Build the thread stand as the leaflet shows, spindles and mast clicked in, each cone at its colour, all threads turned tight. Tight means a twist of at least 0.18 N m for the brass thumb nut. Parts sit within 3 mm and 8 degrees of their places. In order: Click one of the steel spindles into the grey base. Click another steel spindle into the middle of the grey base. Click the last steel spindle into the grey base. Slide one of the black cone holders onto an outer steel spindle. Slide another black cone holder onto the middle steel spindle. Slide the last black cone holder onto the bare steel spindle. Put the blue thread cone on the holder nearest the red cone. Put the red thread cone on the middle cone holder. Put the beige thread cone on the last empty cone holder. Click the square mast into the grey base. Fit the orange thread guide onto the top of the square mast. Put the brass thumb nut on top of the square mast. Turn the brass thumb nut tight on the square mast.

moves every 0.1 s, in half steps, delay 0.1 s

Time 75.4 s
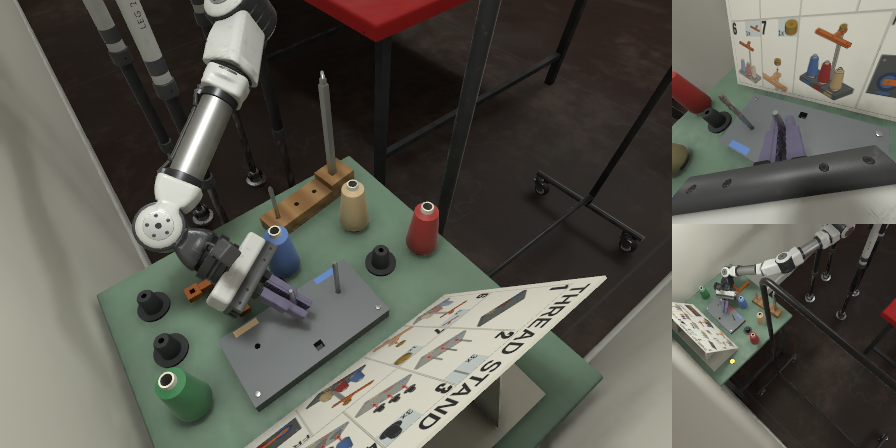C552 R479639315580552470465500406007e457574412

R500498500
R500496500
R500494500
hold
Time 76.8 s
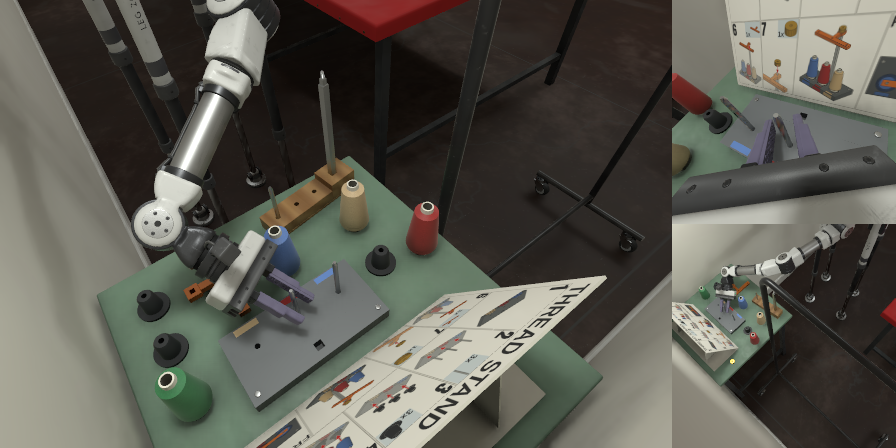C552 R479636315580553470465500406026e459572412

R486434509e521450506
R483436520500504500506
R483452541500510500500
R482470564501516502500
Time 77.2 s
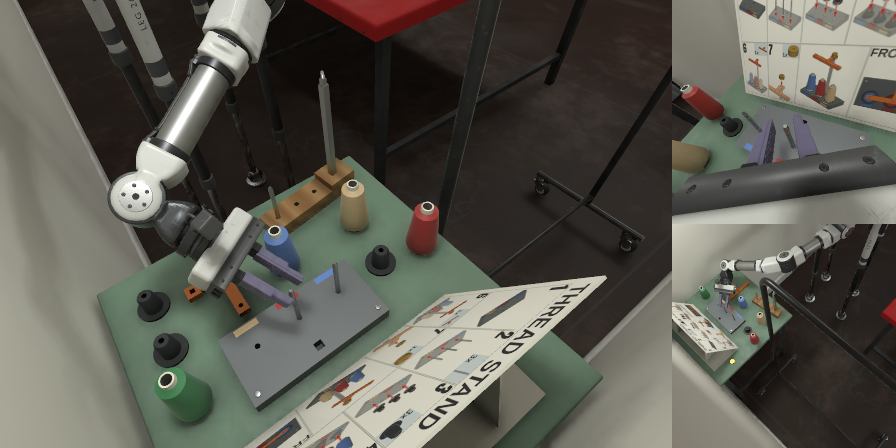C552 R476624319579553469463500407026e467561415

R478480584501522502500
R473486594500524500500e579454559
R470488599500526500500e569452560
R470490599502528499500
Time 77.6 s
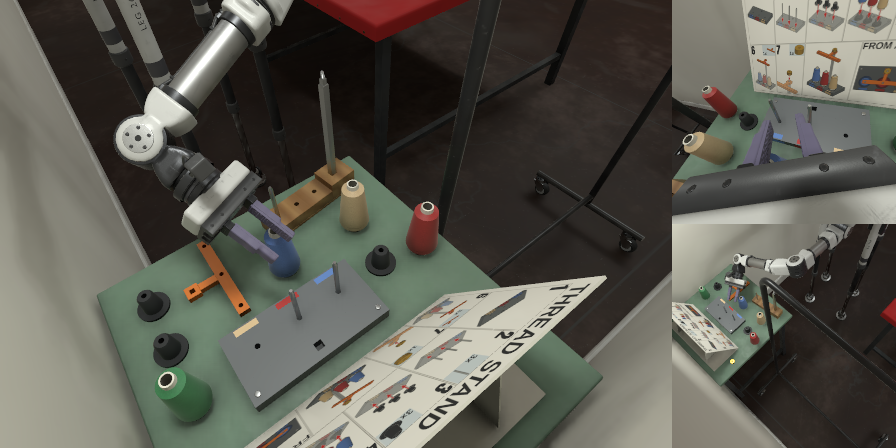C552 R470619338572553454446500416032e483552427

R472494601502530499500
R473500596501532502500
R473508590501534502500
R475514581500534500500e539476557
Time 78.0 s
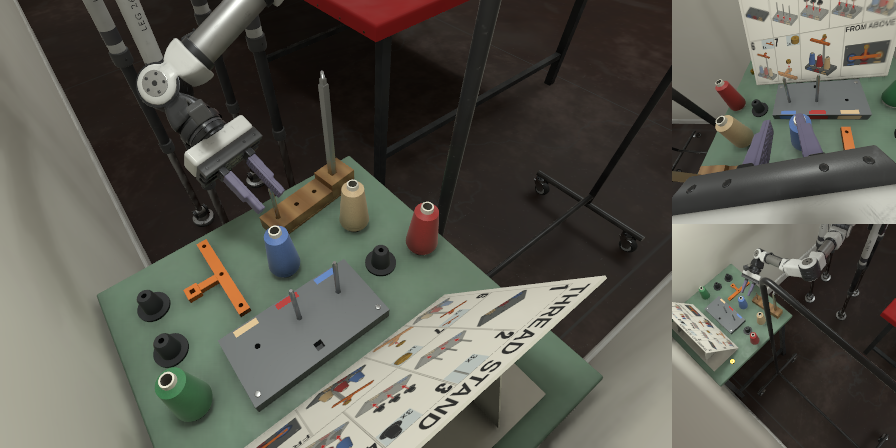C552 R466618356561553441431500428032e495545440

R477524568500536500500
R481528554500536500500
R484532545502532499500
R489536533503526501500
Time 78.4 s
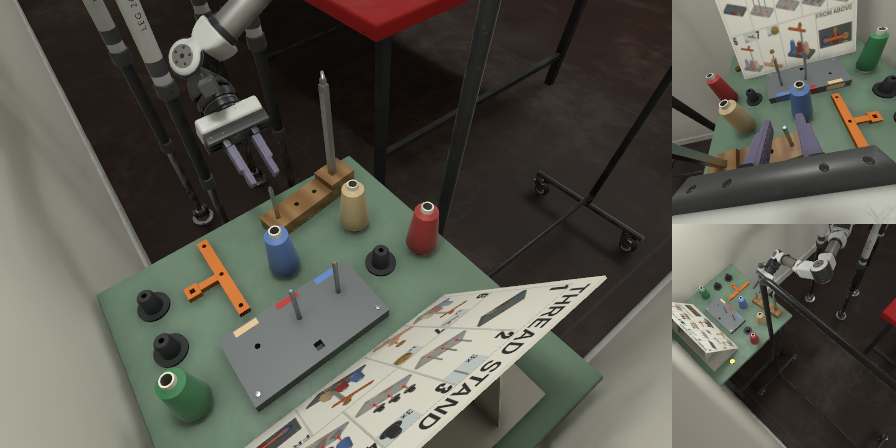C552 R462623369545553428415500447032e501543450

R493548519501520502500
R498552507500514500500
R501546497
R503530495
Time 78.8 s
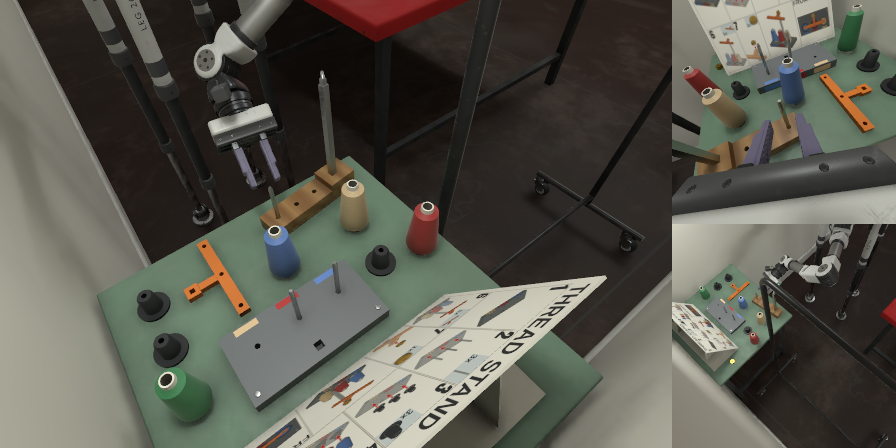C552 R461633373535553423409500459032e503548452

hold
R500504500
hold
hold
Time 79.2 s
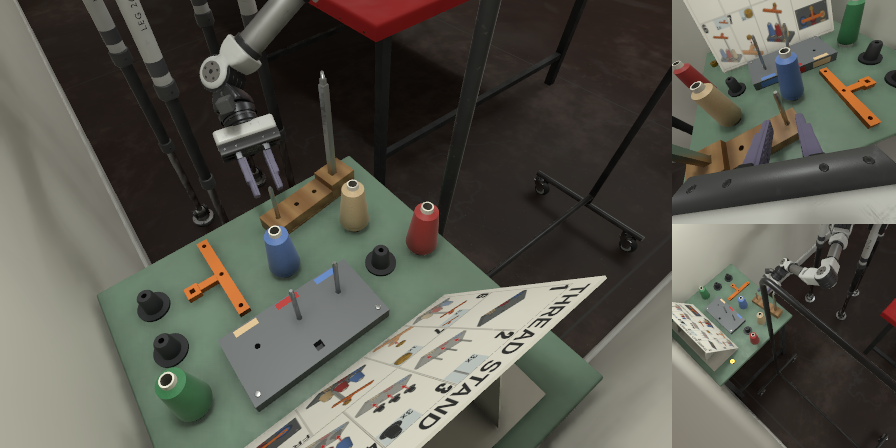C552 R461635372535553423409500459032e503550452

hold
R509504487
R515510472
R516514464
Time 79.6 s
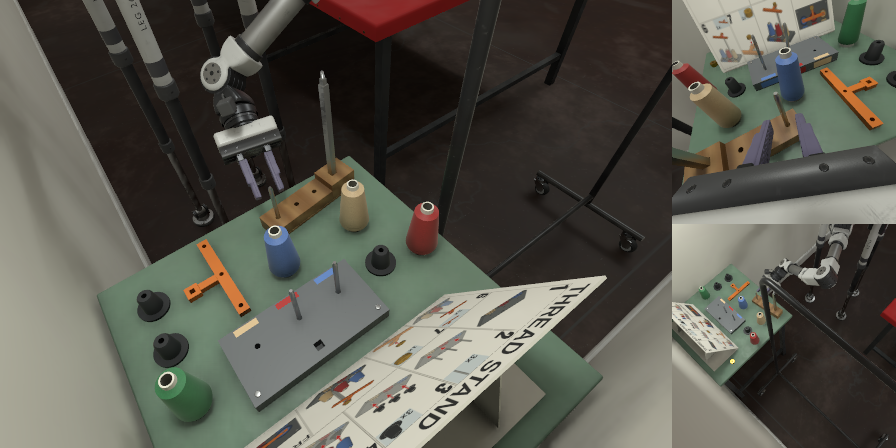C552 R462636370535553423409500458032e503550451

R514514464
R512512471e495504489
R511508480e495498491
R505504490
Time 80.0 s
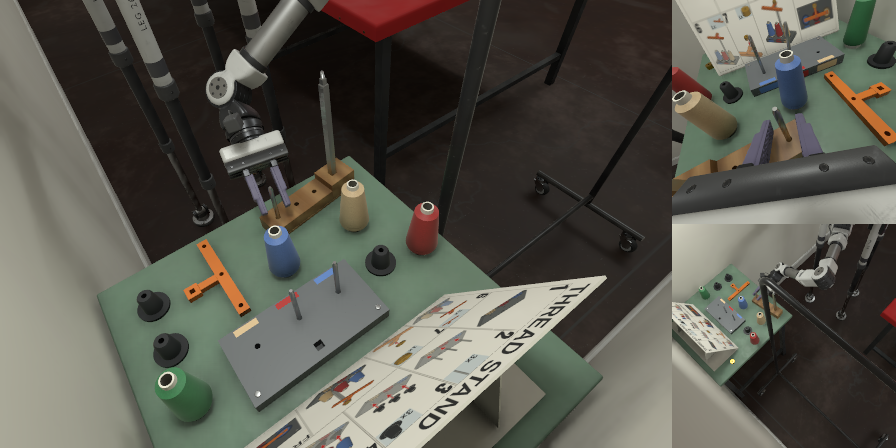C552 R465638363535553423409500459032e502551449

hold
R500502500
R500500500500500500468
hold
hold
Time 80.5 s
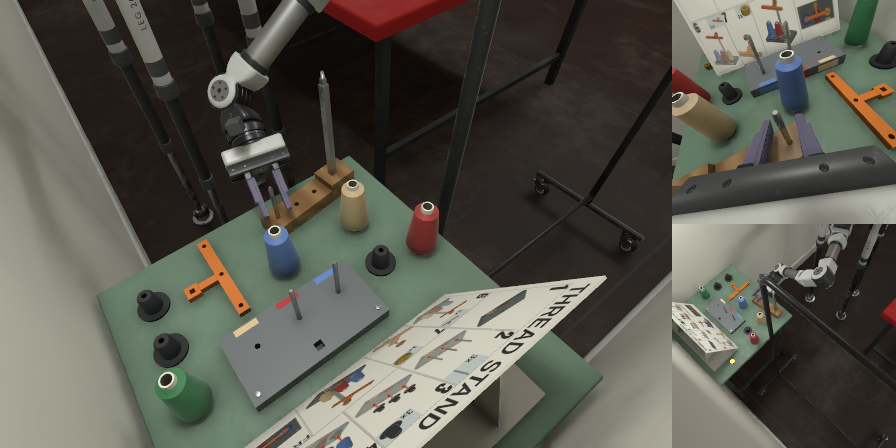C552 R465639363535553423409500459031e502551449

hold
hold
hold
R500496500
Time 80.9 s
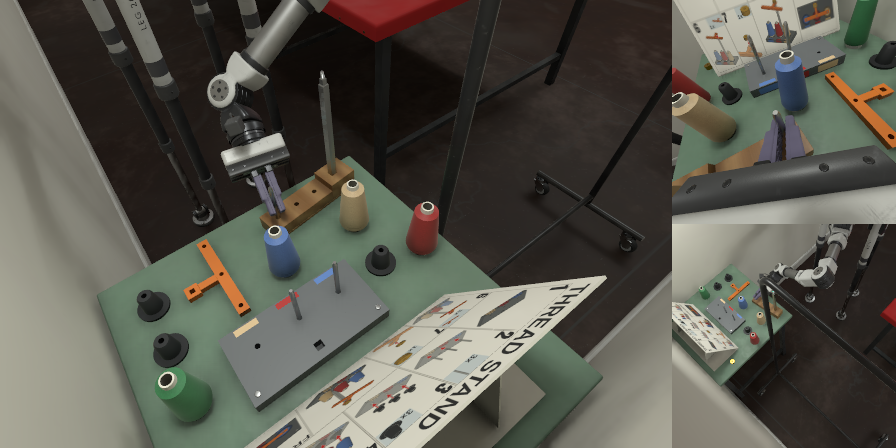C552 R465639363535553423409500459006e502551449

R500480500
R500460500
R492442500
R482438501
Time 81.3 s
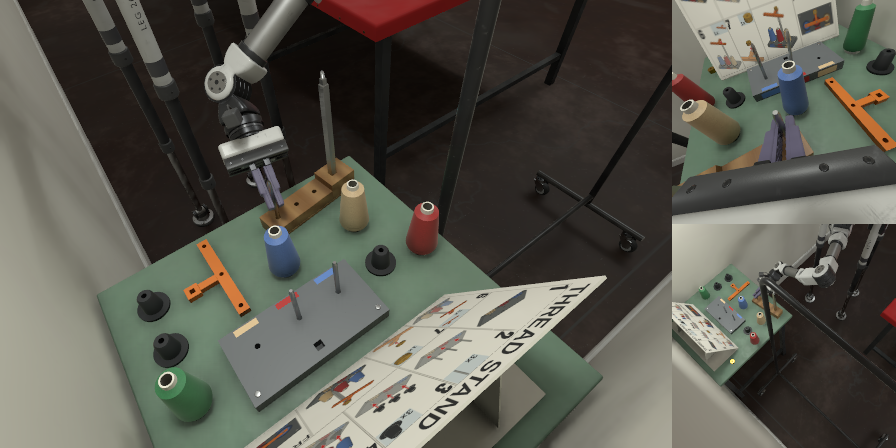C552 R464631363535553423409500459006e502546450

R475446499
R472460492
R475474466
R483486438
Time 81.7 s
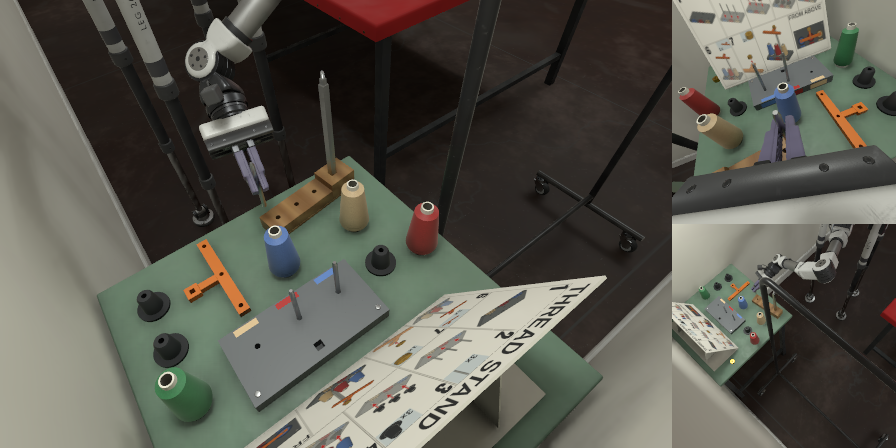C552 R459623361535553423409501459006e499540448

R494496412
R502502397e468512451
R506504391e463518447
R508508391e463524449
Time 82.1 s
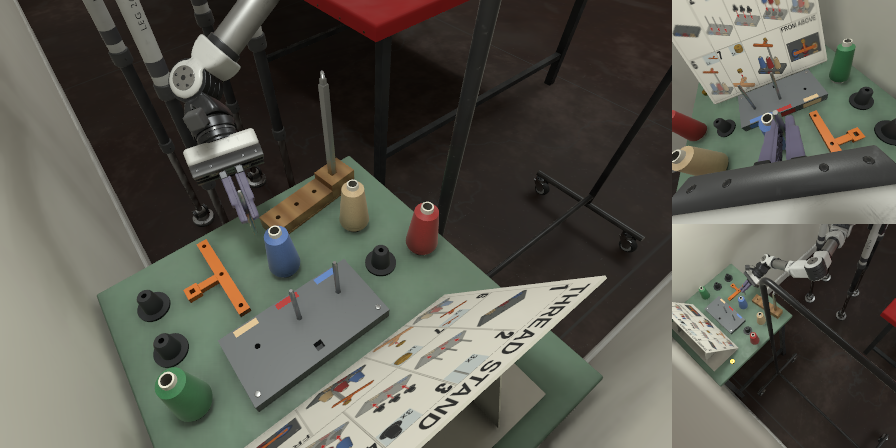C552 R459623341536553423409501458006e493543438

R510510390e461528449
R511510392e460530452
R511510392e456532451
R512512396e451536450
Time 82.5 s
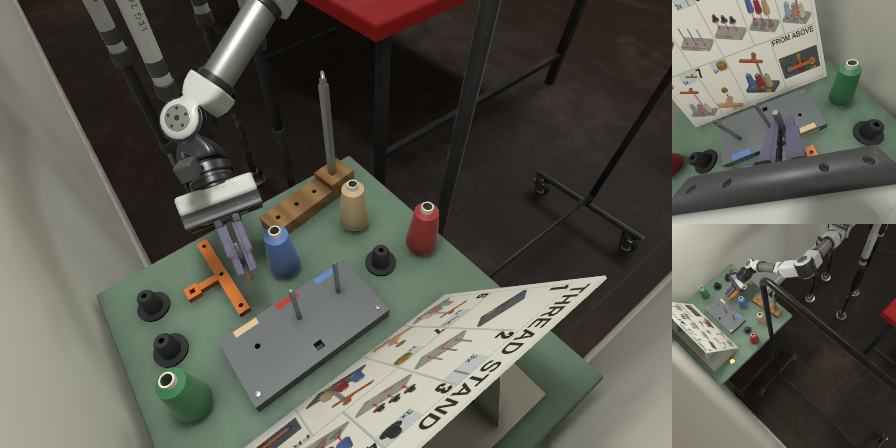C552 R460625318535554423409500458007e484549428

R512518409e453538456
R509524428e460538466
R505530455e470534476
R502532479
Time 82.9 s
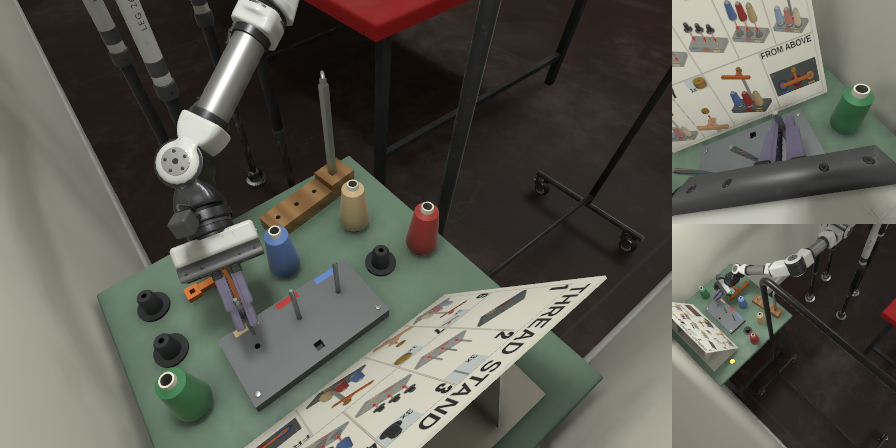C552 R462629303535554423409500458007e475556420

R500522494
hold
hold
hold
R501510502
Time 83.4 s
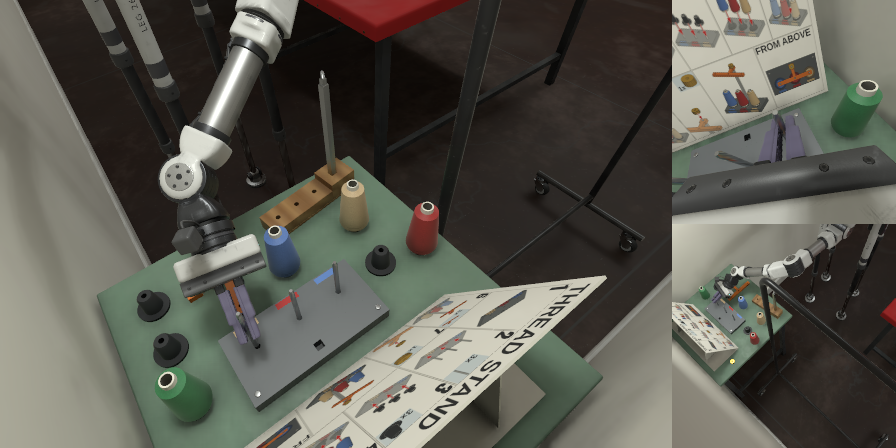C552 R462632302535553423409500459007e474559420

R501516502
R501518502
R500516500
R500524500
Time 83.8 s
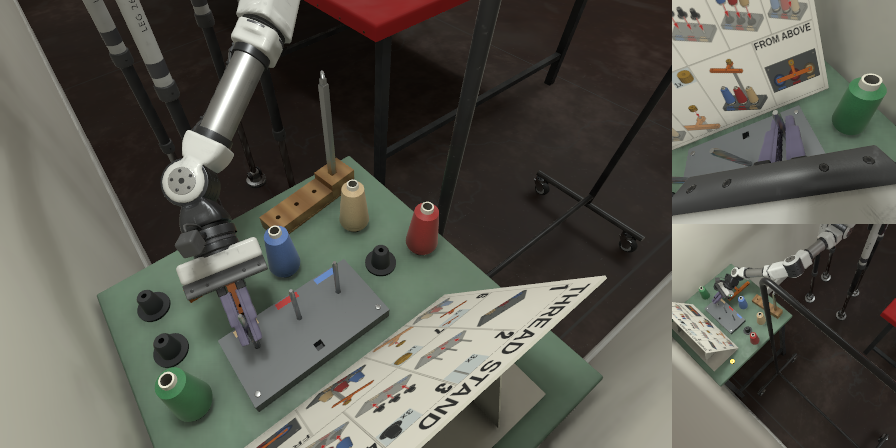C552 R462634302535553423409500459007e474561419

R500530500
R500532500
R500528500
R500526500
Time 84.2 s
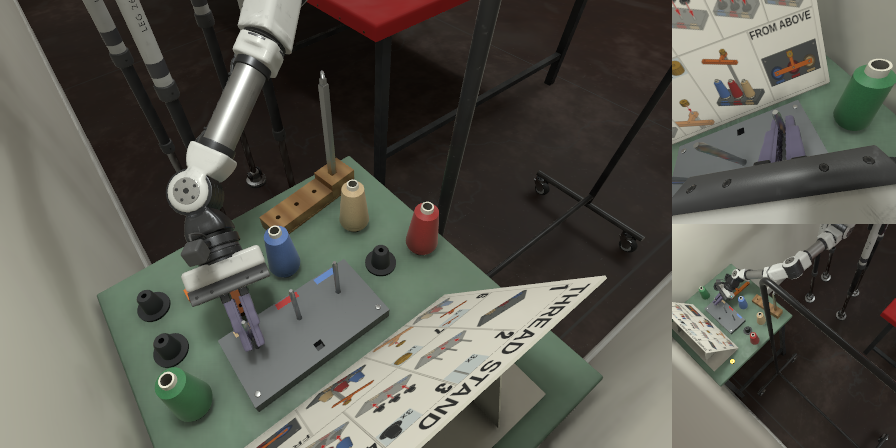C552 R462638302535552423409500458007e473564419

R500528500
hold
hold
R502512499
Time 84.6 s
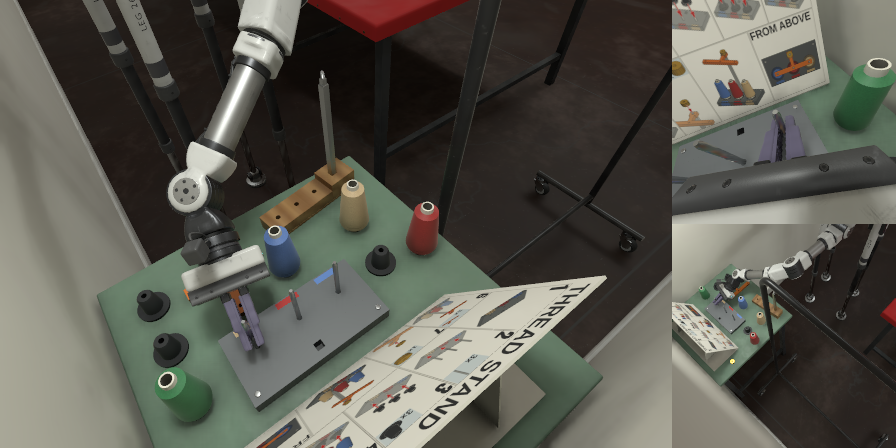C552 R462638302535552422409500458007e473565419

R502498499
R500496500
hold
hold
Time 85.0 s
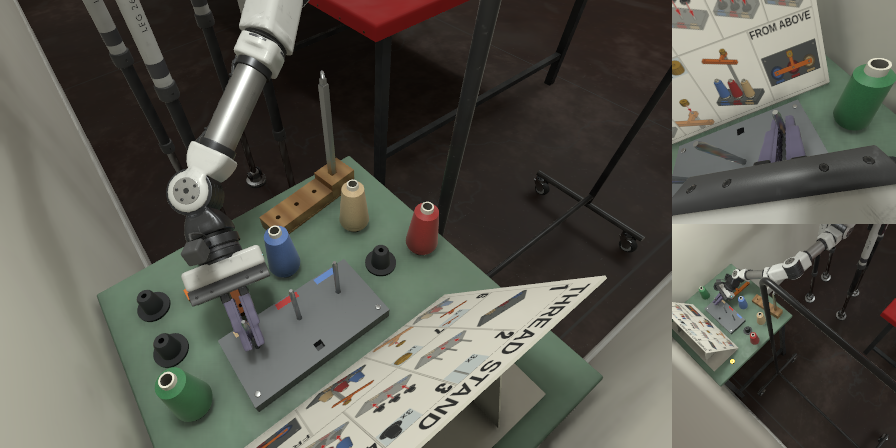C552 R462639302535553423409500459007e474564419

R502496499501500502519
hold
hold
hold
R498498501
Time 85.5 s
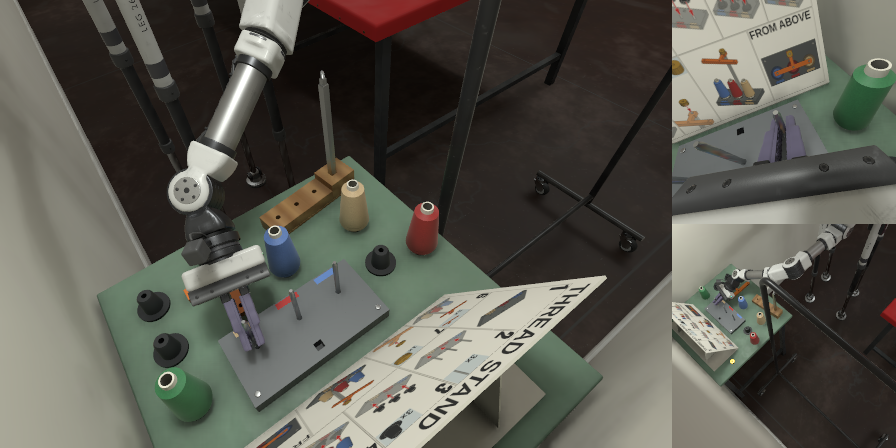C552 R462638302535553423409500459022e474564419

hold
R494496508
R489484524
R474472539500504500530e522462516
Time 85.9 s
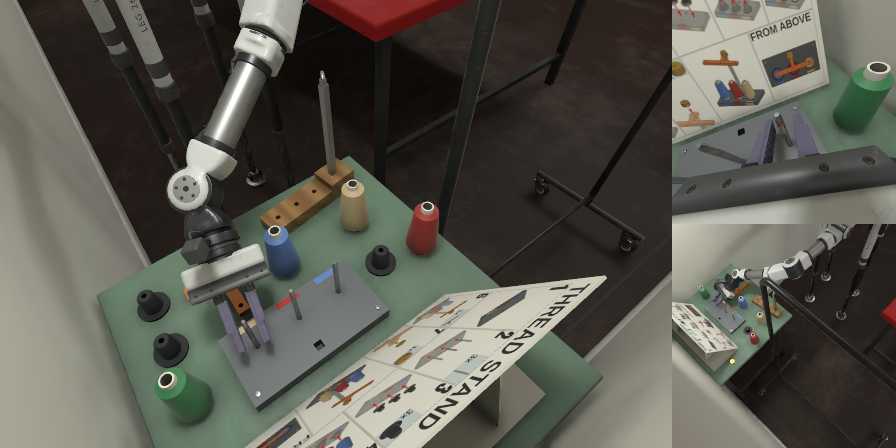C552 R461637303535553423409499459026e475562420

R457464549500510500500
R434466550497518499500
R416472547497524499500
R402486543497530499500
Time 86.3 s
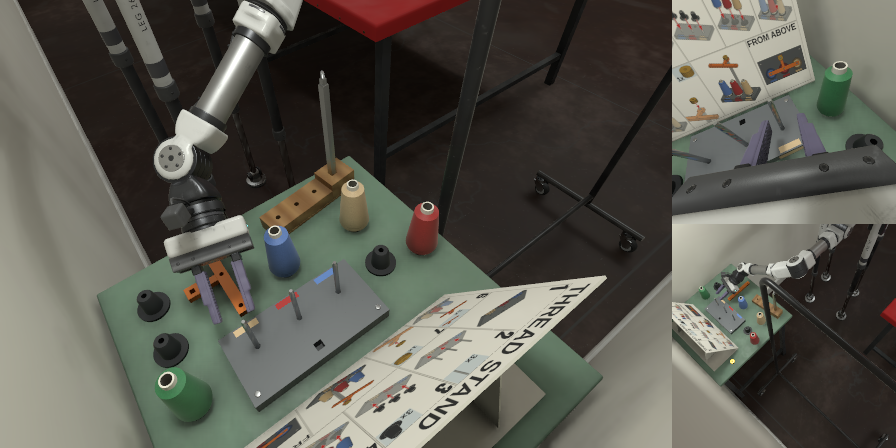C552 R451630313528552419406500467051e480554424

R398502542497534499500e506494505
R400520541498534501500e503506501
R402532543498532501500e502522499
R410542540496530501500e496536495
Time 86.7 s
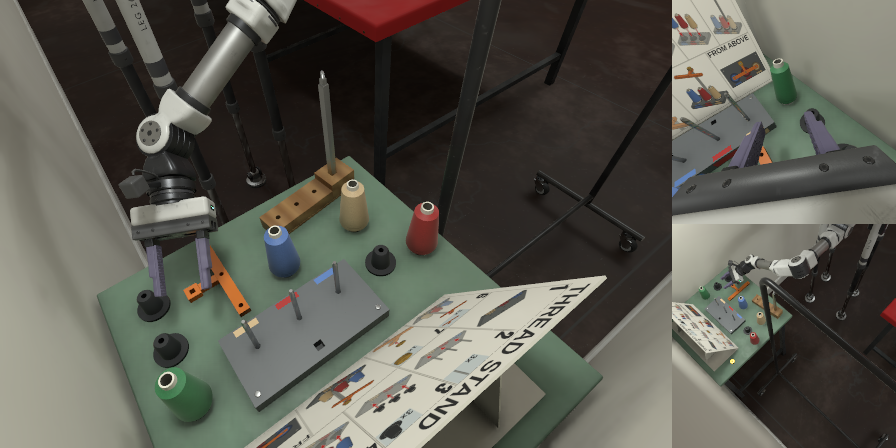C552 R431631322509551414401500489056e481555425

R419540536496526499500e496538495
R434536529498522501500e494532494
R451526519498516501500
R473520513500510500500
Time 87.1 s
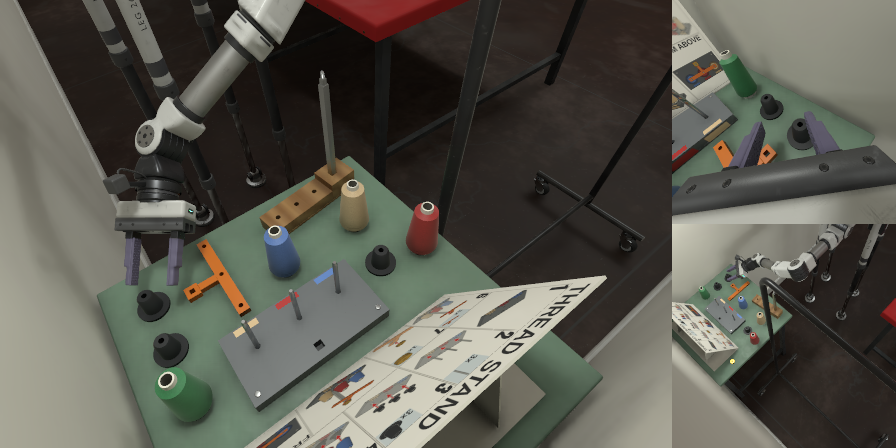C552 R415639329494549413400500507056e480562424

hold
hold
R500500500
hold
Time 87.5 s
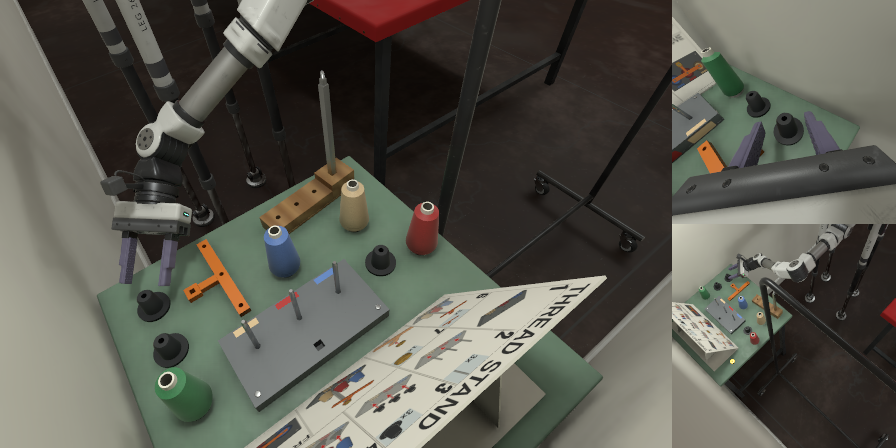C552 R413641330491549413400500510056e480562423

hold
R500512487
R499526475
R497536470
R497534470
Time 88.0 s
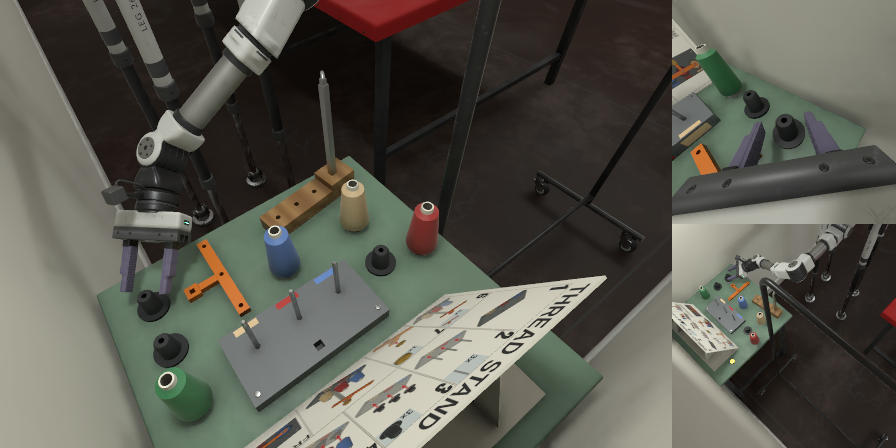C552 R412646325491549413400500510056e477566422

R497528476
R499520482
R500512492
hold
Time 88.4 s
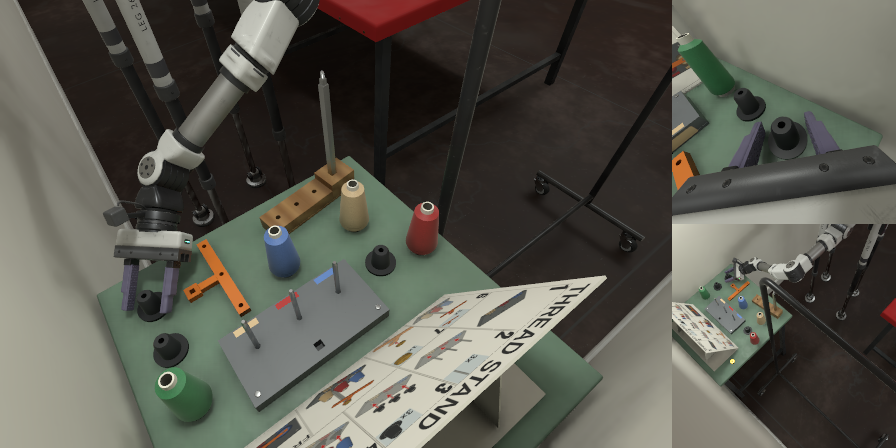C552 R412650322491549413400500510056e474570420

R500500500
R500500500500500500460
R500500500500500500460
R500500500500500500460
R500500500500500500460
